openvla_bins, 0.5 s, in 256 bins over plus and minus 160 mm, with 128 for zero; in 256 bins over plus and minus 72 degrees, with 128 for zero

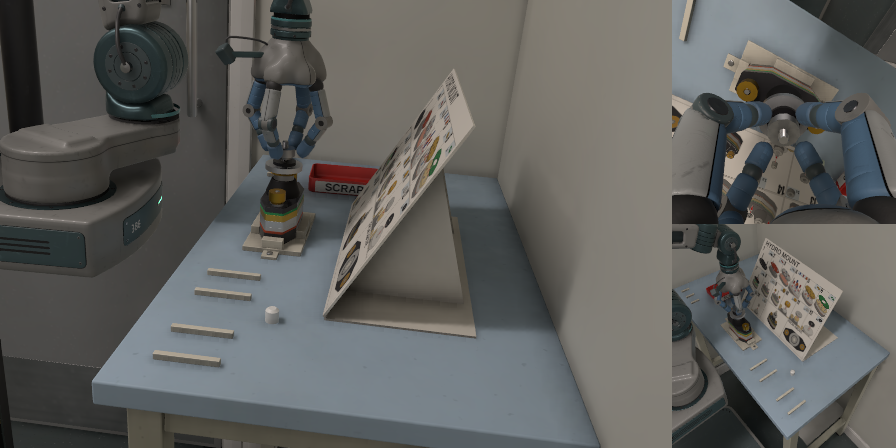R -78 -125 1053, -7 93 37, 39 -31 86, 39, tips 0 -29 158, 29 0 157, 0 29 157, -29 0 157. Base. Camera 430, 7 -93 -37

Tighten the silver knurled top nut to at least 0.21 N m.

128 128 128 136 36 91 62 128 128 128 128 128 128 128 128 128 128 128 128 128 128 128
